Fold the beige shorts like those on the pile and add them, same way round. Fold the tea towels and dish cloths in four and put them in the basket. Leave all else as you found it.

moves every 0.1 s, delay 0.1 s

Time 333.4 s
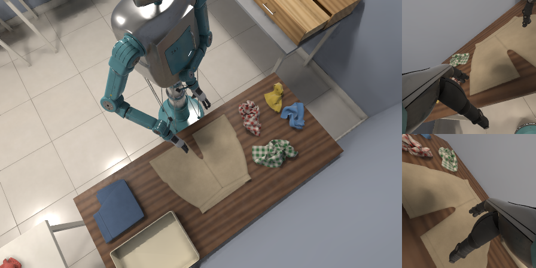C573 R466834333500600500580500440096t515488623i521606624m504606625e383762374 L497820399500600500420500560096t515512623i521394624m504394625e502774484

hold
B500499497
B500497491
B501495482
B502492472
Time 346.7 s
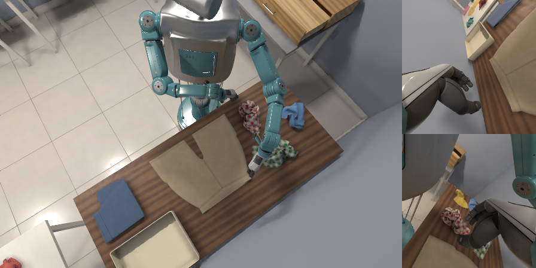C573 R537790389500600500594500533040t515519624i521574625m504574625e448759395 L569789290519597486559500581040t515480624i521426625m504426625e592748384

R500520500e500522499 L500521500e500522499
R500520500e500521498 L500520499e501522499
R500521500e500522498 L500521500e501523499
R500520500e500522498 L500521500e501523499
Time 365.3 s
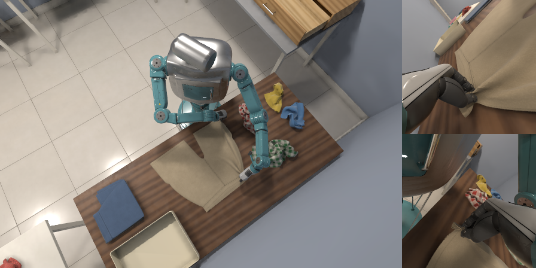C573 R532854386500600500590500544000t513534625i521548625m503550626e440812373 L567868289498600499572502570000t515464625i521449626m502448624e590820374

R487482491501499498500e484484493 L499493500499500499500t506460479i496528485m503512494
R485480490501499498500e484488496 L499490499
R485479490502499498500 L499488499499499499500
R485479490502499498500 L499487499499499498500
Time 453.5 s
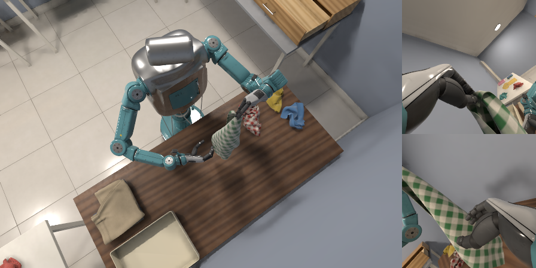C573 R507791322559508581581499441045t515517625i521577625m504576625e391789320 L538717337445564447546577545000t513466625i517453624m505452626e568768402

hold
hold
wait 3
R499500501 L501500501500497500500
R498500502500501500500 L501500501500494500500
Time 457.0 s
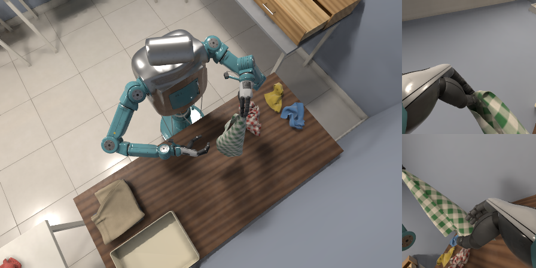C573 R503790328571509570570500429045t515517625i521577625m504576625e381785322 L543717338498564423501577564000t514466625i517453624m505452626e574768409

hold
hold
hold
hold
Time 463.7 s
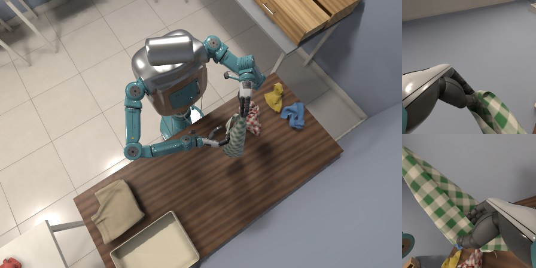C573 R532791342570507571572500430045t515517625i521577625m504576625e411781312 L543717338498564423501577564000t514466625i517453624m505452626e574768409

R501500507
R500500504
hold
hold
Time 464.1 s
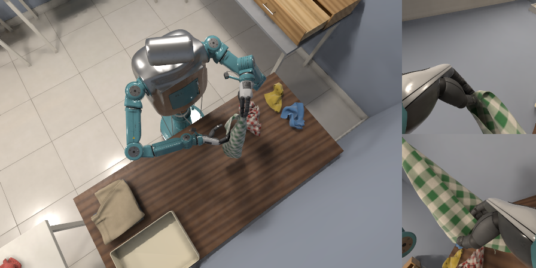C573 R532791344570507571572500430045t515517625i521577625m504576625e412780312 L543717338498564423501577564000t514466625i517453624m505452626e574768409

hold
hold
hold
hold
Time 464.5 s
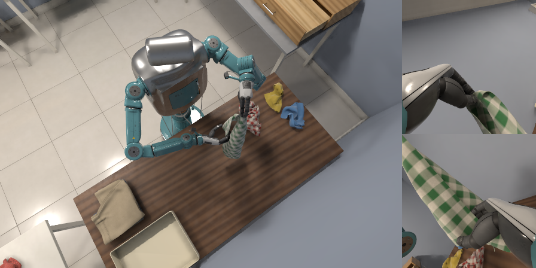C573 R532791344570507571572500430045t515517625i521577625m504576625e412780312 L543717338498564423501577564000t514466625i517453624m505452626e574768409

hold
hold
hold
hold
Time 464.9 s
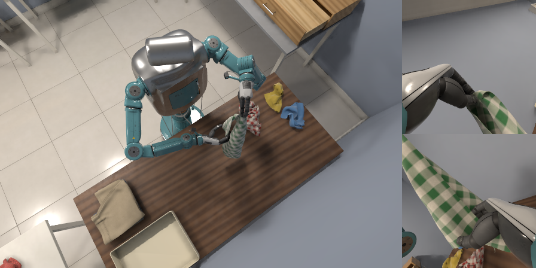C573 R532791344570507571572500430045t515517625i521577625m504576625e412780312 L543717338498564423501577564000t514466625i517453624m505452626e574768409

hold
hold
hold
hold
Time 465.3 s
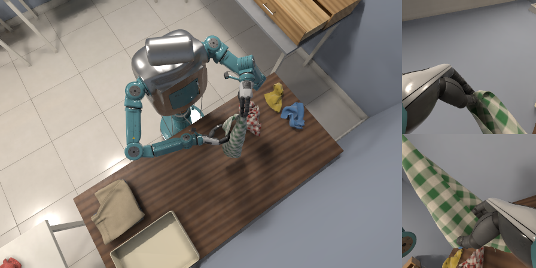C573 R532791344570507571572500430045t515517625i521577625m504576625e412780312 L543717338498564423501577564000t514466625i517453624m505452626e574768409

hold
hold
hold
hold
R500500500500499500500
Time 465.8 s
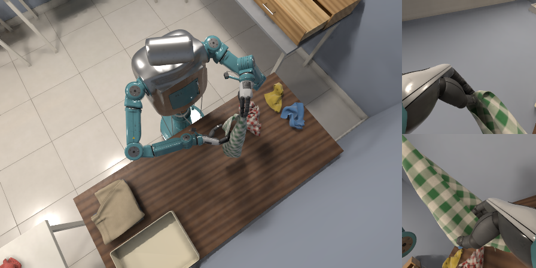C573 R532791344570507571572500430045t515517625i521577625m504576625e412780312 L543717338498564423501577564000t514466625i517453624m505452626e574768409

R500500499500495500500
R500500497500490500500
R500500494500486501500
R500501492500484501500e507522511
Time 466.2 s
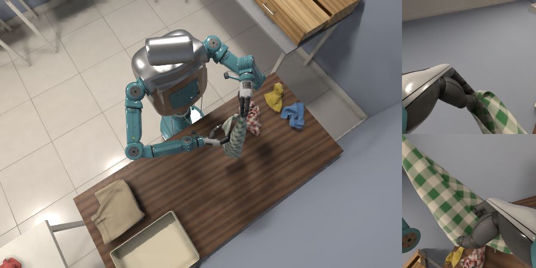C573 R532791344564507576577500436045t515517625i521577625m504576625e411784313 L543717338498564423501577564000t514466625i517453624m505452626e574768409

R499501493500486500500
R499499496500489499500
R499499499500494500500
hold
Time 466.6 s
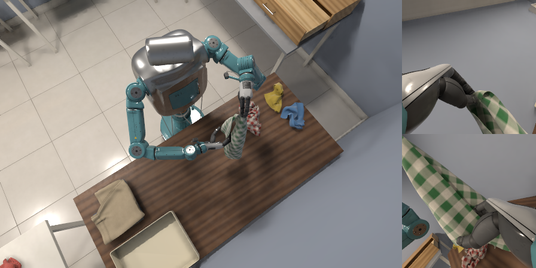C573 R531791342548507588588500452045t515517625i521577625m504576625e415791317 L543717338498564423501577564000t514466625i517453624m505452626e574768409

hold
hold
R501500499t500503500i500498500m500498500
R502500499t500506500i500495500m500495500
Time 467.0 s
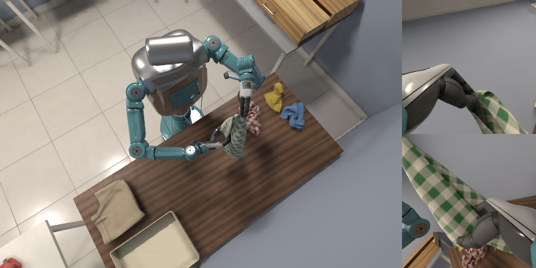C573 R531791342546507588589500454045t515517625i521577625m504576625e415791317 L543717338498564423501577564000t514466625i517453624m505452626e574768409

R503500498i500495500
R503500498t500505500i500495500m500495500
R503500498t500505500i500495500m500495500
R503500498t500505500i500495500m500495500
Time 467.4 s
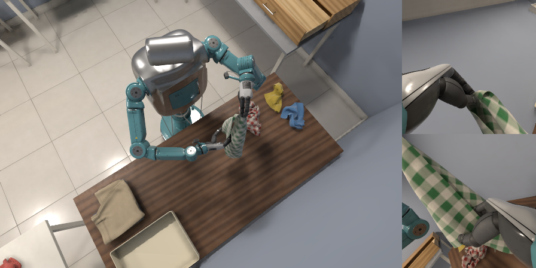C573 R532791341546507588589500454033t515523625i521571625m504571625e416791317 L543717338498564423501577564000t514466625i517453624m505452626e574768409

R503500498t500505500i500495500m500495500
R503500498t500505500i500495500m500495500
R503500498t500505500i500495500m500495500
R503500498t500505500i500495500m500495500
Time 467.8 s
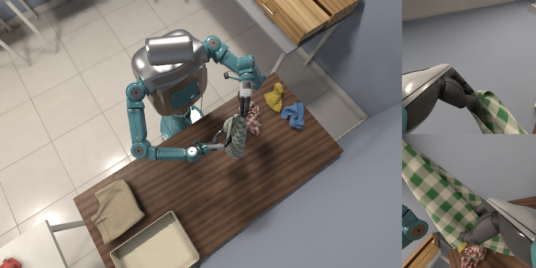C573 R533791340546507588589500454021t515529625i521565626m504565625e418791317 L543717338498564423501577564000t514466625i517453624m505452626e574768409

R502500499500501499500t500506500i500494500m500495500
R502500499t500506500i500494500m500495500
Rt500506500i500494500m500495500
Rt500506500i500494500m500495500
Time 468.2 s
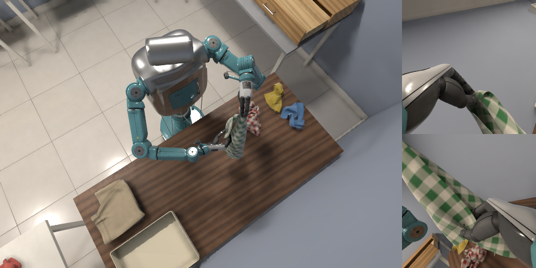C573 R534791340547507588588499453008t515535625i521558626m504559625e419792317 L543717338498564423501577564000t514466625i517453624m505452626e574768409

Rt500506500i500494500m500495500
Rt500506500i500493500m500495500
Rt500507500i500493499m500495500
Rt500508499i500492498m500494500
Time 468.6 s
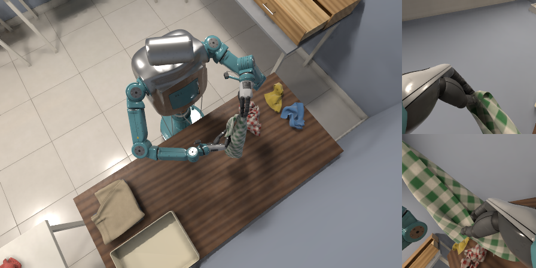C573 R534791340547507588588499453000t515539626i522554627m504553626e419792317 L543717338498564423501577564000t514466625i517453624m505452626e574768409

Rt500504498i499495498m500494499
Rt501513496i498489496
Rt501522492i498486494m501493496
Rt503530490i498483493m501493496
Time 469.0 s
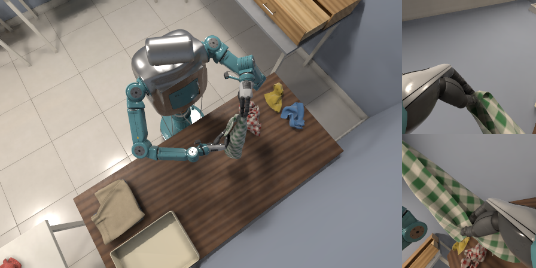C573 R534791340547507588588499453000t515538626i521550626m504549626e419792317 L543717338498564423501577564000t514466625i517453624m505452626e574768409

hold
hold
Rm501491495
hold
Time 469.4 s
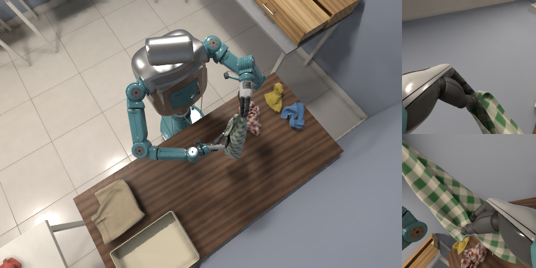C573 R534791340547507588588499453000t514540626i521552626m504550626e419792317 L543717338498564423501577564000t514466625i517453624m505452626e574768409

hold
hold
hold
hold
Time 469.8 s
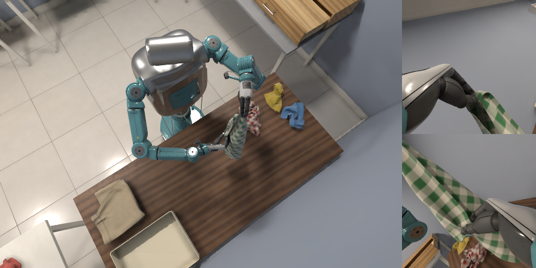C573 R534791340547507588588500453000t514540626i521552626m504550626e419792317 L543717338498564423501577564000t514466625i517453624m505452626e574768409

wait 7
R491497497498501500500 L502502501500498500500
R482493493494502500500 L505503502501497500500
R475489489491503500500 L507503502501495500500
R471487487490503500500 L508503503500494500500
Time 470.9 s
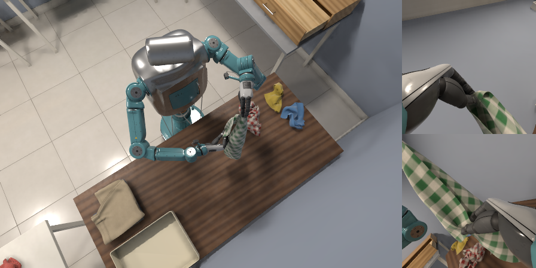C573 R531790338549510587587498451000t514540626i521552626m504550626e415790316 L544718338500565424500576565000t514466625i517453624m505452626e574768410

R470486486489504500500 L509505503500494500500
R472485486489504500500 L509505503500494500500
R475484487489504500500e472474495 L508504502500493500500
R478484488488504500500 L507504502500494500500
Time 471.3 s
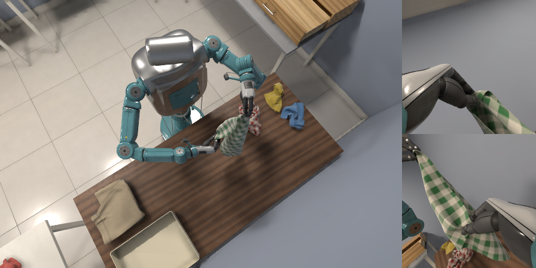C573 R519784332554524581584490447000t514540626i521552626m504550626e401781314 L548719339507565424494576564000t514466625i517453624m505452626e575769412

R480483489488504500500 L506505501500495500500
R483481489488505500500 L506505501500495500500
R485481489487506500500 L505505501501496500500
R486480489486506500500 L505505501500497500500
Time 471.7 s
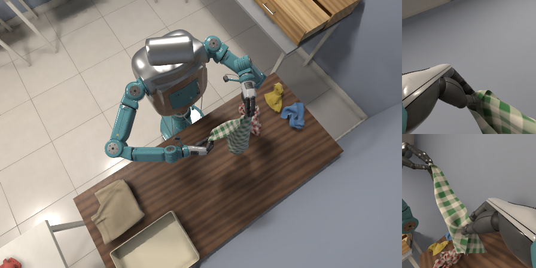C573 R510778327559537572581480444000t514540626i521552626m504550626e391770313 L551721340513564425489576563000t514466625i517453624m505452626e576770412

R488479489486506500500 L505505500500497500500
R490479488486506500500 L505505500500497500500
R491479488486507500500 L504504500500497499500
R492478488486507500500 L504505500
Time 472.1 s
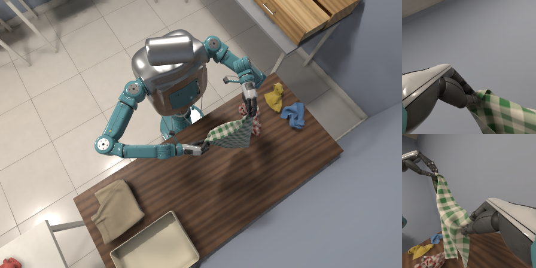C573 R506770321565550557575468442000t514540626i521552626m504550626e384759313 L553723340516565425486576563000t514466625i517453624m505452626e576772413

R493477489486506500500e492479504 L504505501500498500500
R494479489486506501500 L504505501500497500500
R496479490485507500500 L503505501500497500500
R496479491486507500500 L502505500500497500500
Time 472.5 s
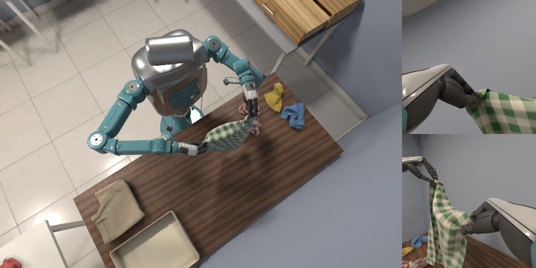C573 R503761316569560539570457443000t514540626i521551626m504550626e380751315 L555725340519564426484577562000t514466625i517453624m505452626e576773415

R497479492486508500500 L502505501500497500500
R497480493487508499500 L502505501500497500500
R498480493487509499500 L502506502500497500500
R498480493487509499500 L502506502499497500500
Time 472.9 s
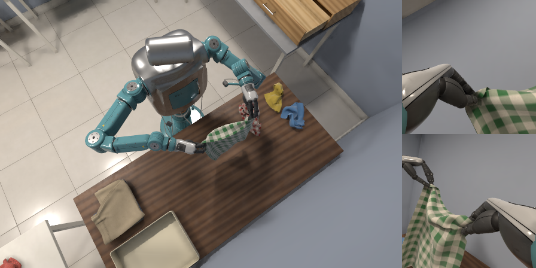C573 R501752312573566518563445446000t514540626i521551626m504550626e379749316 L556728341522564427482577562000t514466625i517453624m505452626e576775415

R499480494488509499500 L502505501499497500500
R499481494488510499500 L502505501499498500500
R500481494487510499500 L501506501499498499500
R501481494487509499500 L501506501499497499500
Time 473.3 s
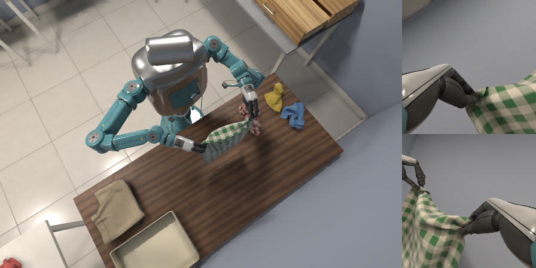C573 R501744308575566496555434448000t514540626i521551626m504550626e381747315 L557730341525563427479577560000t514466625i517453624m505452626e576777416

R501481495488509499500 L501506501500497500500
R502483495488509499500 L501506501500497500500
R502486497490508499500 L501505501499498500500
R502489498493506499500 L501503501499498500500
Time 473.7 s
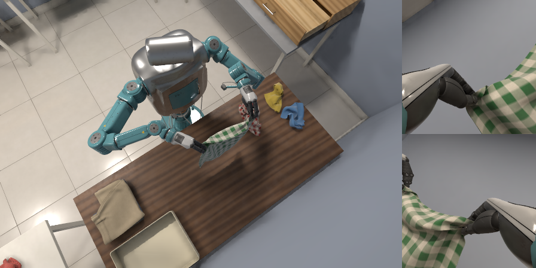C573 R501736305574562474547425454000t514540626i521551626m504550626e385746313 L557732342528563427477578558000t514466625i517453624m505452626e575779417

R501494499496503500500e504494498
hold
L500500500
hold
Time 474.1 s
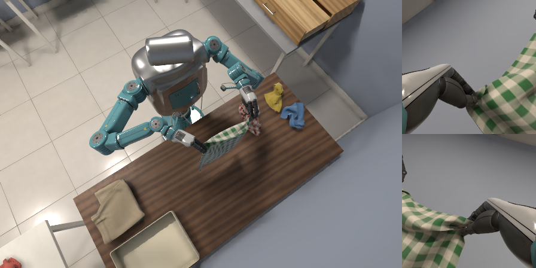C573 R502733304572560466545422457000t514540626i521551626m504550626e387744313 L558733342530562427476579557000t514466625i517453624m505452626e575780417

hold
R500500500
hold
hold
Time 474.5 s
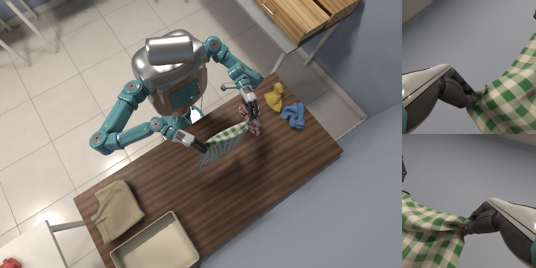C573 R502733304573560466545422457000t514540626i521551626m504550626e387744313 L558733342530562427476579557000t514466625i517453624m505452626e575780417

hold
hold
hold
hold
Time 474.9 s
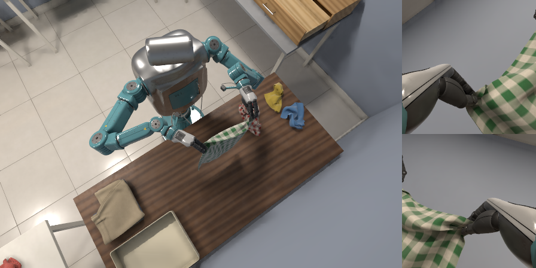C573 R502733304573560466545422457000t514540626i521551626m504550626e387744313 L558733342530562427476579557000t514466625i517453624m505452626e575780417

hold
hold
hold
hold
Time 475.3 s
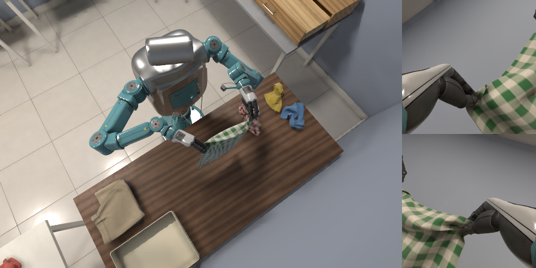C573 R502733304573560466545422457000t514540626i521551626m504550626e387744313 L558733342530562427476579557000t514466625i517453624m505452626e575780417

hold
hold
hold
hold
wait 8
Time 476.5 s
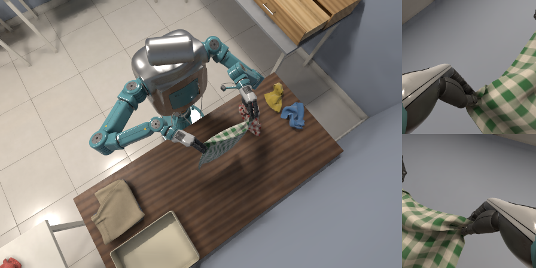C573 R502733304573560466545422457000t514540626i521551626m504550626e387744313 L558733342530562427476579557000t514466625i517453624m505452626e575780417

hold
hold
hold
hold
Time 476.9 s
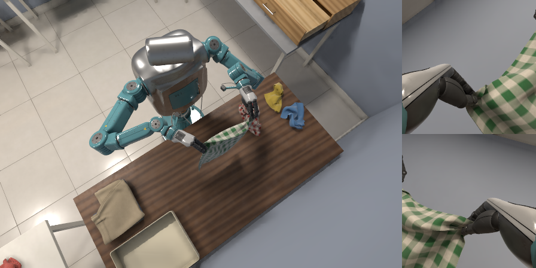C573 R502733304573560466545422457000t514540626i521551626m504550626e387744313 L558733342530562427476579557000t514466625i517453624m505452626e575780417

hold
hold
R497500498 L503500502
R494500496 L506500504
R493499495 L507500505
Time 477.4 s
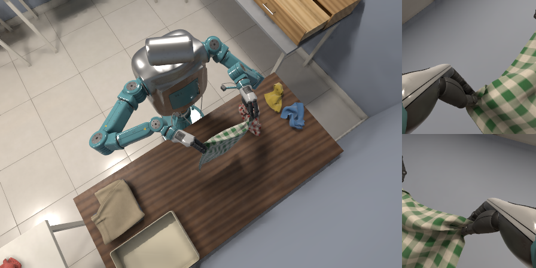C573 R501733304573560466545422457000t514540626i521551626m504550626e387744313 L558733342530562427476579557000t514466625i517453624m505452626e575780418

R493499495 L507499504
R496500496 L505499503
L502500501
hold
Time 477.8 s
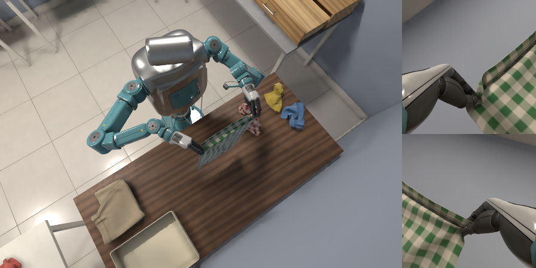C573 R499733302573560466545422457000t514540626i521551626m504550626e384744314 L561733344530562427476578557000t514466625i517453624m505452626e577780420

hold
hold
hold
hold
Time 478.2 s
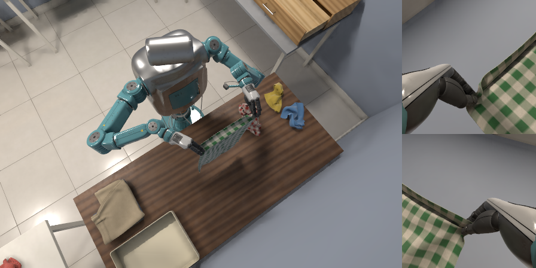C573 R499733301573560466545422457000t514540626i521551626m504550626e384745314 L561733344530562427476579557000t514466625i517453624m505452626e577780420

hold
hold
hold
hold
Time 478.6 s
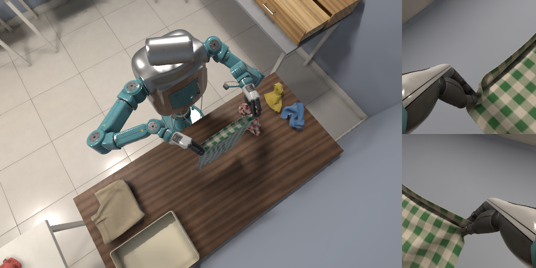C573 R499733302573560466545422457000t514540626i521551626m504550626e384745314 L561733344530562427476579557000t514466625i517453624m505452626e576780420

hold
hold
hold
hold
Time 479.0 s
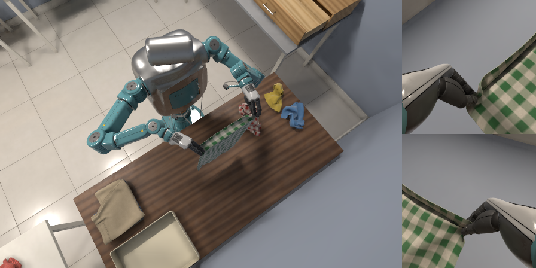C573 R499733302573560466545422457000t514540626i521551626m504550626e384745314 L561733344530562427476579557000t514466625i517453624m505452626e576780420

hold
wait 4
B498499500
B490500500
B477500500
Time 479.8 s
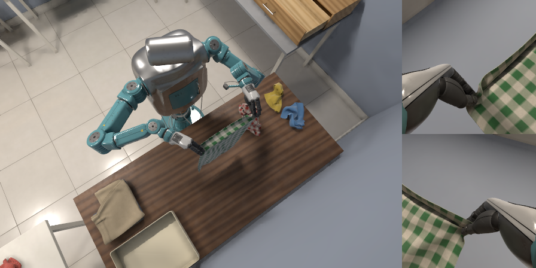C573 R499733302572560466545422457000t514540626i521551626m504550626e383745314 L561733344530562427476578557000t514466625i517453624m505452626e576780421

R498498503 B463501500
B452501499
B444501499
B440500500
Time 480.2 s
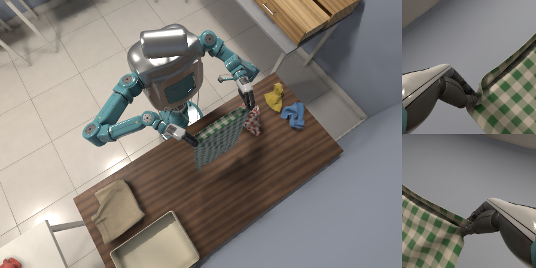C573 R491733313572560466545422457000t514540626i521551626m504550626e375744326 L553733356530562427476578557000t514466625i517453624m505452626e568780432

B441500500
B445501500
B453501500
B464501500
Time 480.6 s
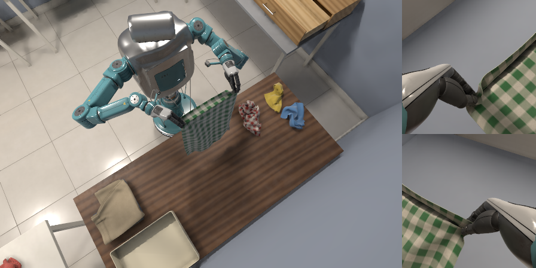C573 R475733335573560466545421457000t514540626i521551626m504550626e361744347 L538733377530562427477579557000t514466625i517453624m505452626e554780453

R501501498 B477500499
B491500499
hold
hold
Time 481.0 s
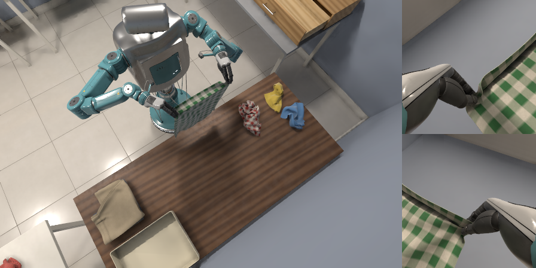C573 R469733345573560466544421457000t514540626i521551626m504550626e354744357 L531733387530562427477579557000t514466625i517453624m505452626e547780463

hold
hold
hold
hold
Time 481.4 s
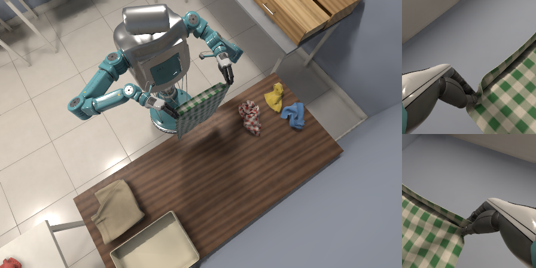C573 R470733344572560466545422457000t514540626i521551626m504550626e355744356 L532733386529562427477579557000t514466625i517453624m505452626e548780462

hold
hold
hold
hold
